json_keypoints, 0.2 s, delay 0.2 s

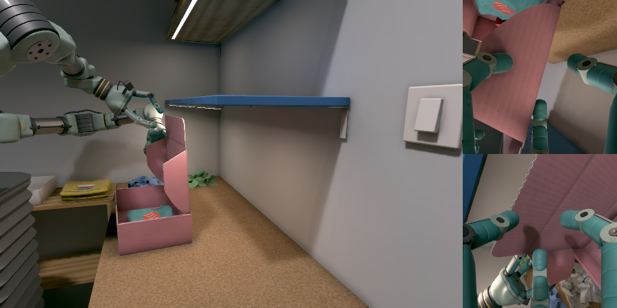R 557 167 335, 84 12 -53, -53 -8 -85, 49, tips 0 -33 147, 28 16 147, -28 16 146. L 588 305 191, 19 -75 -63, 55 61 -57, 64, tips 0 40 146, 34 -20 147, -35 -20 147. Base. Camera 584 -784 385, 23 96 -17, 97 -23 1
{"right": {"points": [456.5, 153.3, 399.2, 575.2, 170.1, 364.3, 538.7, 164.7, 305.9], "thumb": [0.0, -32.8, 146.6], "index": [27.8, 16.0, 147.2], "middle": [-28.2, 16.2, 146.3]}, "left": {"points": [564.8, 396.1, 266.3, 610.7, 331.3, 167.0, 564.7, 279.7, 215.0], "thumb": [0.0, 40.0, 146.3], "index": [34.3, -20.1, 146.7], "middle": [-35.0, -20.3, 146.7]}, "base": [0.0, 0.0, 0.000]}

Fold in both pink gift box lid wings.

{"right": {"points": [468.5, 151.4, 400.5, 586.9, 169.5, 365.7, 550.8, 164.2, 307.6], "thumb": [0.0, -32.9, 146.6], "index": [27.2, 16.2, 147.1], "middle": [-27.6, 16.6, 146.1]}, "left": {"points": [564.7, 395.9, 266.2, 610.7, 331.1, 167.0, 564.7, 279.5, 215.0], "thumb": [0.0, 40.2, 146.4], "index": [35.2, -20.0, 146.9]}, "base": [0.1, 0.0, 0.000]}
